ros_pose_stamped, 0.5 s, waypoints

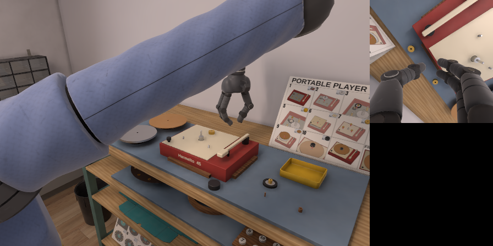R 855 -194 131, 0 1 -100, -81 59 1, 26, tips 0 -25 176, 15 23 178, -15 23 178. Base. Camera 29 -657 506, 69 61 -39, 65 -76 -3
pose: {position: {x: 0.8550, y: -0.1942, z: 0.1309}, orientation: {x: 0.455, y: -0.890, z: -0.004, w: 0.001}}
gripper: {position: 0.0255}
thumb: {thumb_x: 0.0000, thumb_y: -0.0249, thumb_z: 0.1764}
index: {index_x: 0.0152, index_y: 0.0232, index_z: 0.1777}
middle: {middle_x: -0.0152, middle_y: 0.0230, middle_z: 0.1778}
base: {forward: 0.0000, left: 0.0000, turn_left: 0.000}

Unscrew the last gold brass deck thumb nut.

pose: {position: {x: 0.8371, y: -0.1704, z: 0.1309}, orientation: {x: 0.050, y: -0.999, z: -0.004, w: 0.001}}
gripper: {position: 0.0257}
thumb: {thumb_x: 0.0000, thumb_y: -0.0245, thumb_z: 0.1764}
index: {index_x: 0.0152, index_y: 0.0233, index_z: 0.1776}
middle: {middle_x: -0.0152, middle_y: 0.0227, middle_z: 0.1777}
base: {forward: 0.0000, left: 0.0001, turn_left: 0.000}
